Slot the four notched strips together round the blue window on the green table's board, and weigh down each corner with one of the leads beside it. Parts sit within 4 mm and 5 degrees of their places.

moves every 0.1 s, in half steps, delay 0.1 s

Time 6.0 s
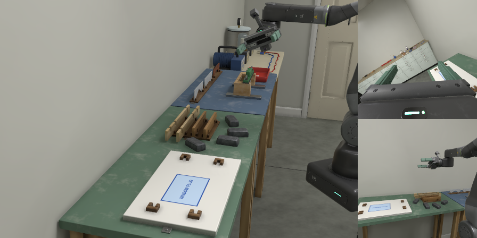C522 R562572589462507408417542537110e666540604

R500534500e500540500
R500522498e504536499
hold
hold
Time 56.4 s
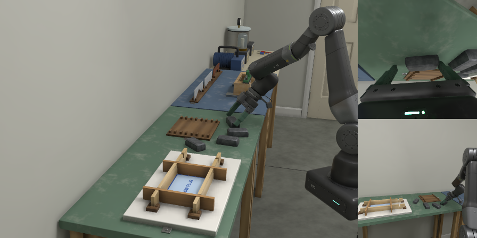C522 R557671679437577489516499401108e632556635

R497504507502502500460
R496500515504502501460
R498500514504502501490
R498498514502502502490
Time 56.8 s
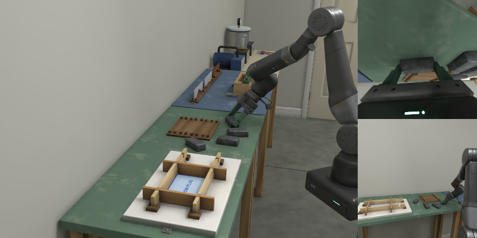C522 R557671678438577488517499401084e632556635

R498498514502502502490
hold
hold
hold
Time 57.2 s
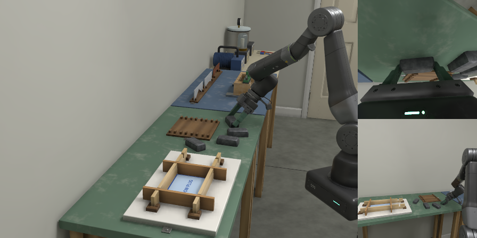C522 R557671679437577489516499401084e632557635

R499470506502502500500
R498438498
R494406485
R491390471501502504500
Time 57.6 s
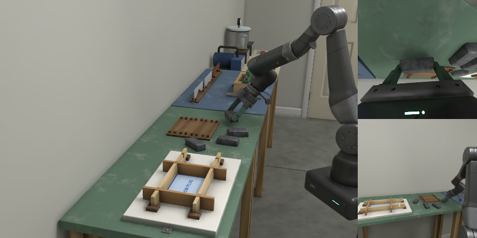C522 R556661679438578490515499401084e637553629

R485394454501504506500
R474410437501506506500
R466430422499508508500
R462444413499510508500
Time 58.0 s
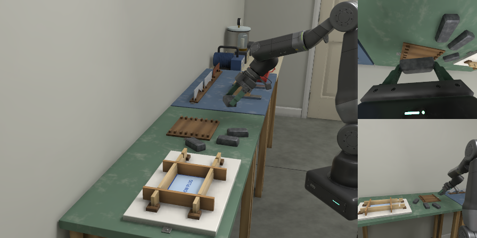C522 R550642666434575493511500401084e648549615

R460460409499510508500
R457468405500510510500
R459478403500510510500
R459480403499510508500
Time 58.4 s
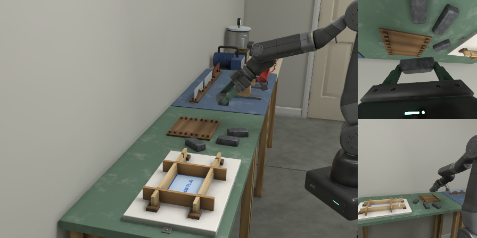C522 R540636645430571499502500400084e653548608

R459482405499508508500
R461482407499508508500
R465484416499508508500
R468484424499508508500
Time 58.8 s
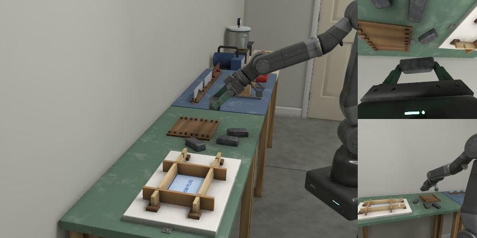C522 R531633625427568504496500400084e652548605

R471486430499508508500
R471486430499508508500
R470486426499506508500
R467484420501508508500
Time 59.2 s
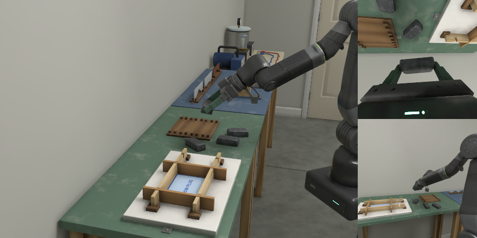C522 R523631609424564508490500401084e647548602

R464484412501510508500
R461482407502508510500
R459482405500508510500
R459484405499510508500
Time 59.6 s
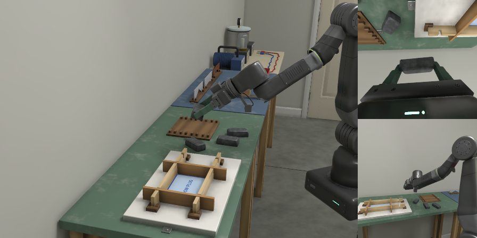C522 R514629588421560514482500402084e638550597

R459488405501510508500
R459498405502510510500
R462516409502508510500
R465534414501506508500
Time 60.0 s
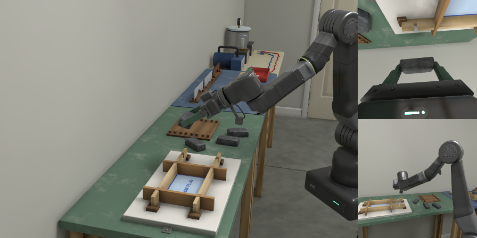C522 R504630567419555521475500403084e626556586

R471558432501504504500
R480576450501502504500
R492572475
R501556492
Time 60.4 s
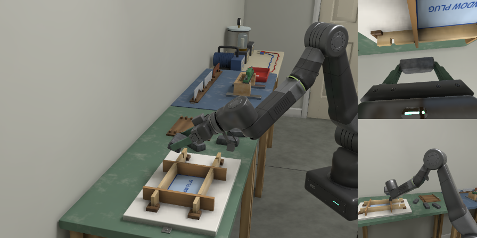C522 R498646555418553523472500404084e613564576

R504532501
R503514504
R503502504
R504496501
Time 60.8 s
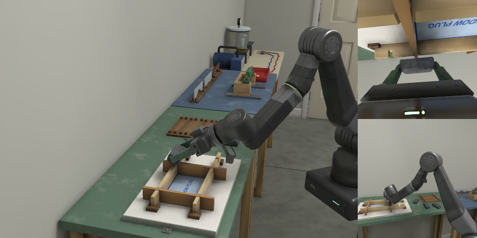C522 R498652555419553523473500404084e610566575

hold
hold
hold
hold
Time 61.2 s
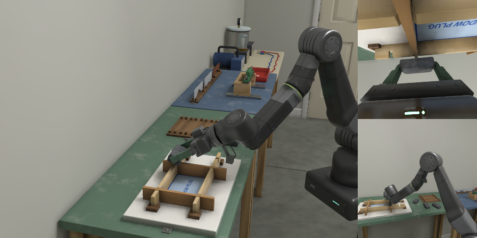C522 R498652555419553523473500404084e610566575

R505492503
hold
hold
hold
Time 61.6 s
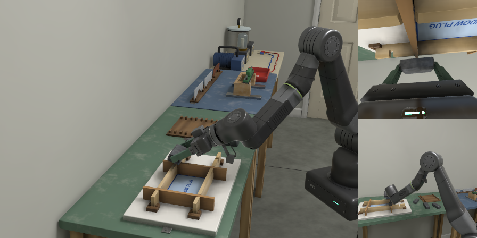C522 R499652556419553523473500404084e611566576

R502500502501502504500
R504506501
R504510501
R502510502500500500518
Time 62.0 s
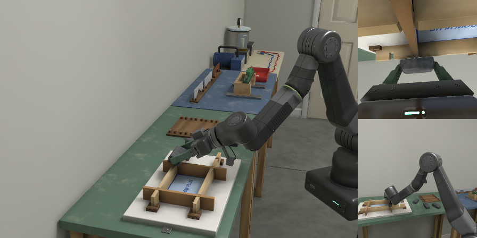C522 R499654556418552524472500404084e609567575

hold
R502500500
hold
hold
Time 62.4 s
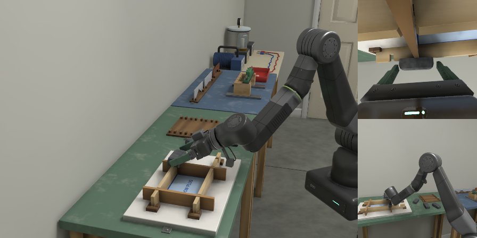C522 R499655556418552524472500404102e609567575

hold
hold
hold
hold
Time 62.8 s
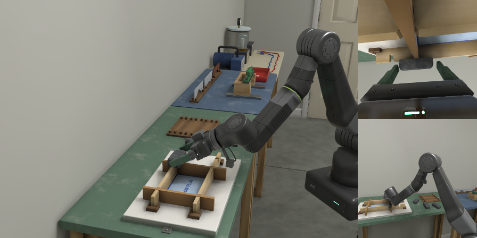C522 R499655556418552524472500404102e609567575

hold
hold
hold
R522480497
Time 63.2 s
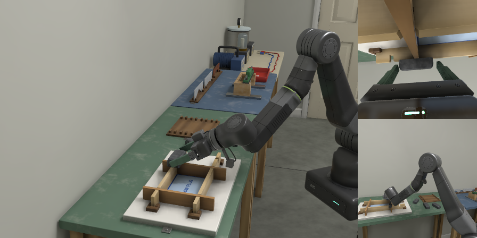C522 R499655556418552524472500404102e609567575

R545458491500500500508
R563438488500496500500
R574430493499492496500
R578428506497484494500
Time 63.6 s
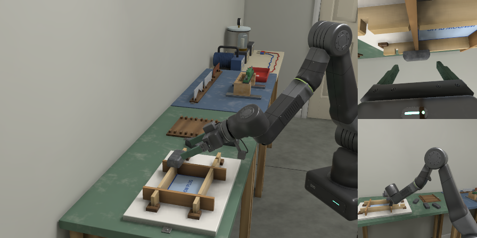C522 R511643553418553521475500403110e623559578

R576432523499476492500
R566442549498474488500
R555454566498472488500
R540470577500472490500
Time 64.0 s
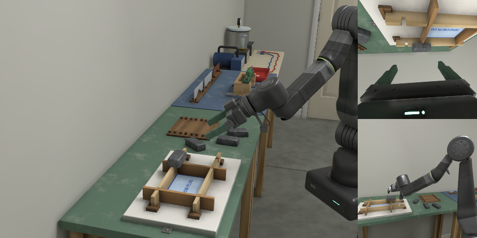C522 R526630563420560504495499400110e644549593

R526482579500474490500
R515492571501480492500
R509498559503484493500
R504502552503486493500
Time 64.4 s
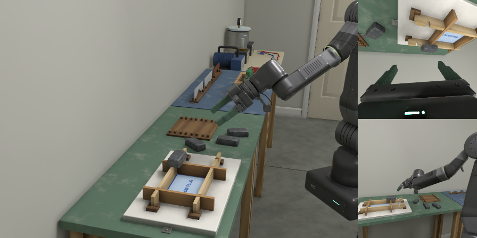C522 R530628578424564491512500401110e654548600

R504504550501486494500
R504504552503486493500
R504502554503484493500
R505504560503482491500
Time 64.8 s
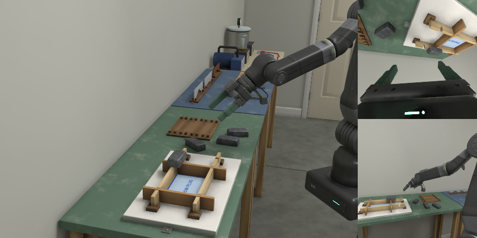C522 R531629590428568483523500403110e656547602

R505506570503480491500
R503510583504474489500
R500518593504470489500
R494532594505470491500
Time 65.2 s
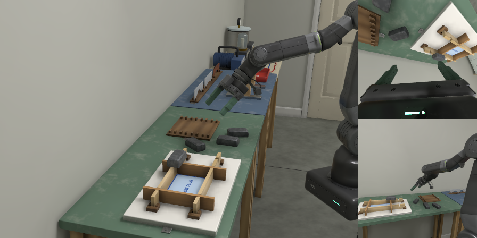C522 R531631608438573472541500409110e650548605

R487550585505472491500
R477570560505478493500
R469584533505486495500
R471574509504494497500
